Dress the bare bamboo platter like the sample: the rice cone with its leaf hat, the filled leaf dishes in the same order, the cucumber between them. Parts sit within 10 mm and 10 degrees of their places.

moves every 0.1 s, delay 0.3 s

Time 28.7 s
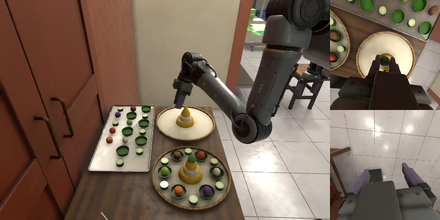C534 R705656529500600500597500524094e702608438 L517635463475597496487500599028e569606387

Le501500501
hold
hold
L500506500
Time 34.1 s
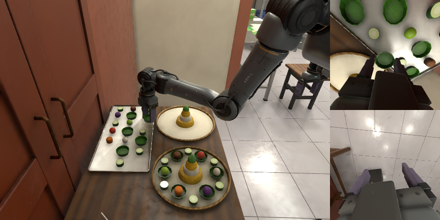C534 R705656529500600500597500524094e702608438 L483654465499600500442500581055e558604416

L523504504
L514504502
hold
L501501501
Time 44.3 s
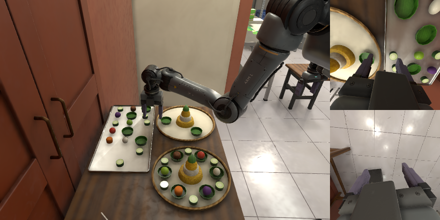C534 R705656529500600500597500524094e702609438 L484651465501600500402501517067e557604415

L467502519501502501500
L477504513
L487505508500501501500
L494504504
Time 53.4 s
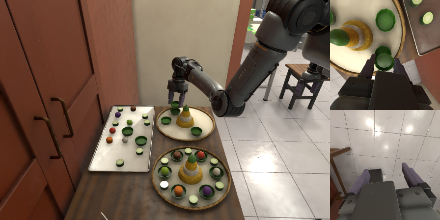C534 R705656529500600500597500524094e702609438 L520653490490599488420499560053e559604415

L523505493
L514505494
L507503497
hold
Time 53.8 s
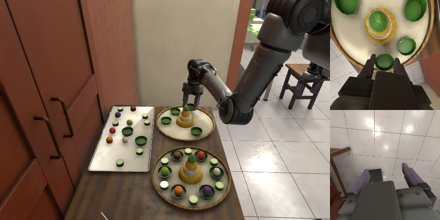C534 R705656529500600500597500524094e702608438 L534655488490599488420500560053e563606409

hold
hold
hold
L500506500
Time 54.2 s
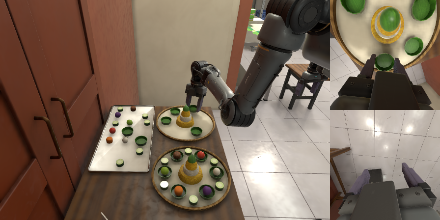C534 R705656529500600500597500524094e702608438 L537656487491599488420500560053e564606407

L500512501
L501512500
L500508500501500500506
L500505500
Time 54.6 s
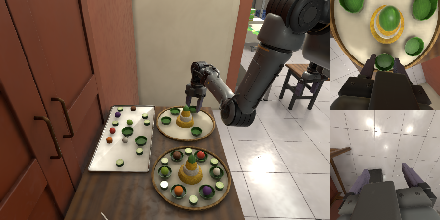C534 R705656529500600500597500524094e702608438 L537658487491599488420500560053e565607407

L500502500500500500500
hold
hold
hold
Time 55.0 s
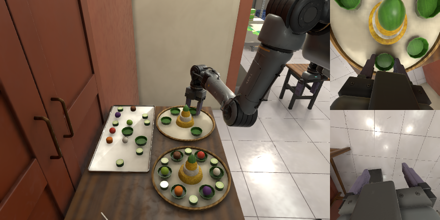C534 R705656529500600500597500524094e702608438 L537661487491599488420500560053e566607407

hold
hold
L500498500
L499491500
L495484502
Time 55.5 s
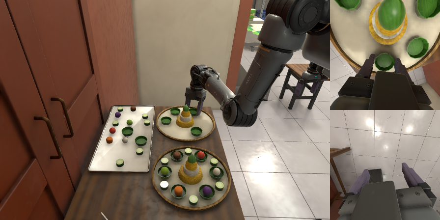C534 R705656529500600500597500524094e702608438 L537661487491599488420500560059e566607407

L480483506
L463486508500500500508
L453490501500501500500
L450494491500503500500
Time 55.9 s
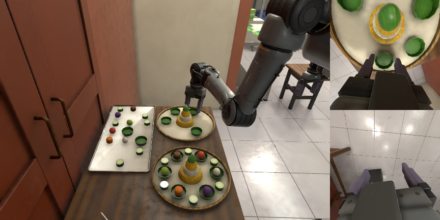C534 R705656529500600500597500524094e702608438 L535656487491599488420500560059e563606409

L452496480500504500500
L455496473500505500500
L456496471500505501500
L456497470500505501500
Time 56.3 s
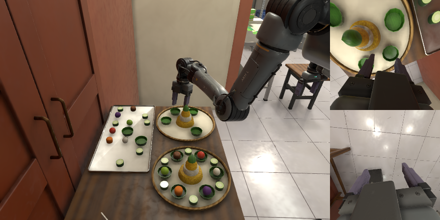C534 R705656529500600500597500524094e702608438 L514652486491599489422500562061e559605412

L456498470500506500500
L456499470499506500500
L456499471499506501500
L456500470500506501500
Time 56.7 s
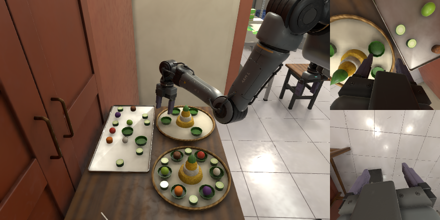C534 R705656529500600500597500524094e702608438 L494651473490599490427500568067e556604409

L456501470500506500500
L458502470500506500500
L461502474500506501500
L467503477500505501500
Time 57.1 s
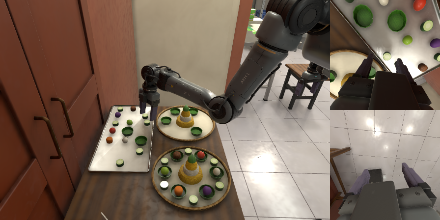C534 R705656529500600500597500524094e702608438 L477651461489599490433500574067e553603409

L476504483500504500500
L485505490500503500500
L494503496
L499501499
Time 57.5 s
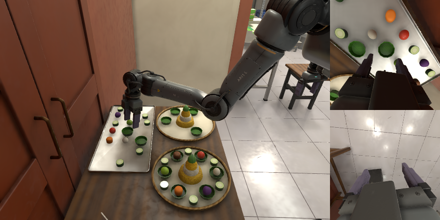C534 R705656529500600500597500524094e702608438 L460652449488599491440500580067e546600410

hold
hold
L500505500
L500512500
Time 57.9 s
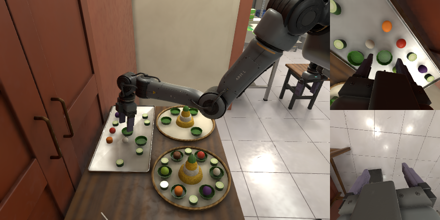C534 R705656529500600500597500524094e702608438 L456653447488599492442500582067e544599411

L501516501
L501516501
L500512500
L500507500
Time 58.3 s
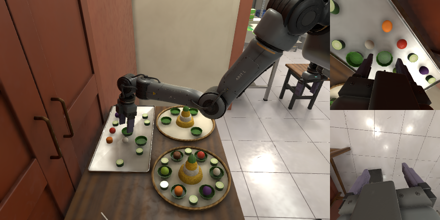C534 R705656529500600500597500524094e702608438 L456656446488599492442500581067e544599411

L500503500
L500501500
L500500500500500500484
hold
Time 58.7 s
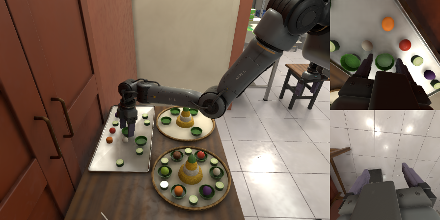C534 R705656529500600500597500524094e702608438 L456661447488599492442500581067e544599412

hold
hold
hold
hold
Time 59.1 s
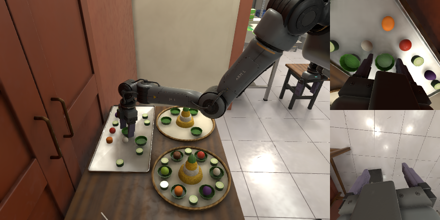C534 R705656529500600500597500524094e702608438 L456661447488599492442500581064e544599412

L500499500
L500491500500500500495
L504484500
L520484499
L537488498
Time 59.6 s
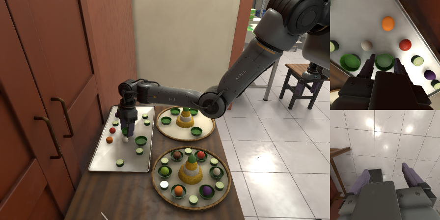C534 R705656529500600500597500524094e702608438 L456661447488599492442500581055e544599412

L549493497
L552496497
L553497497
L553498497
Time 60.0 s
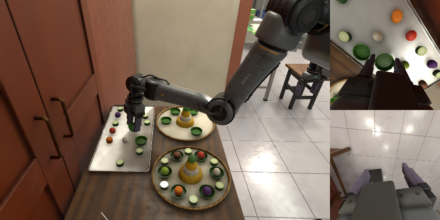C534 R705656529500600500597500524094e702608438 L467654446487599492442499581055e551602407

L553499497e535505474
L554500497e533502474
L554500497e529499471
L553500498e525496469
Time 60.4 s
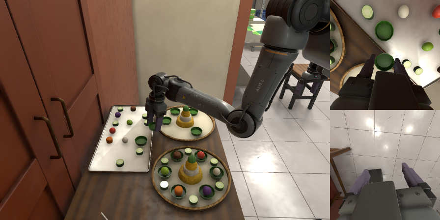C534 R705656529500600500597500524094e702608438 L491652445487599492442499581055e567607396

L553501498e521494468
L553502499e515492468
L552502505e505491472
L549503513e494493480
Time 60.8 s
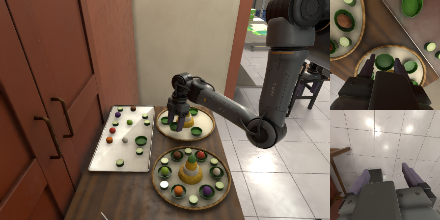C534 R705656529500600500597500524094e702608438 L514652444487599492442500581055e579607383

L544503525e484498495
L538503534e480503511
L527504538
L517504537
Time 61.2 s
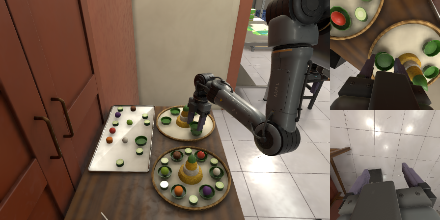C534 R705656528500600500597500524094e702609438 L539653450487599491442500581055e578603370

L508504528
L503504518
L501503508
hold
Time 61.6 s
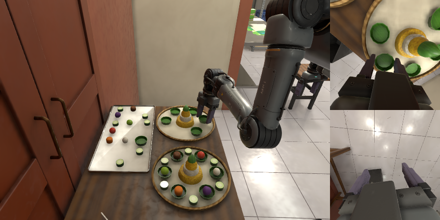C534 R705656529500600500597500524094e702609438 L547655463488599491442500581055e573605378

hold
L501507500
L501513500
L500512500
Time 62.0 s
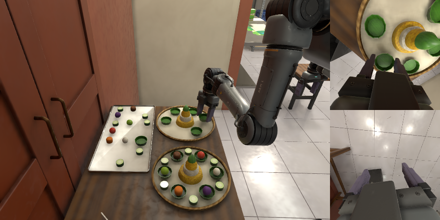C534 R705656529500600500597500524094e702609438 L548656467488599492442500581055e572606383

L500509500500501500510
L500504500500501500504
L500501500500500500500
hold
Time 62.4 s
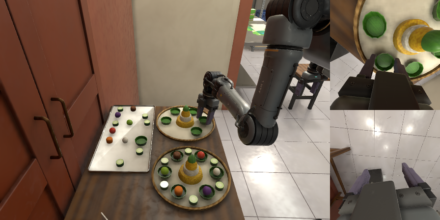C534 R705656529500600500597500524094e702609438 L548660467488599491442500581055e572606383

hold
hold
L500499500
L500492499
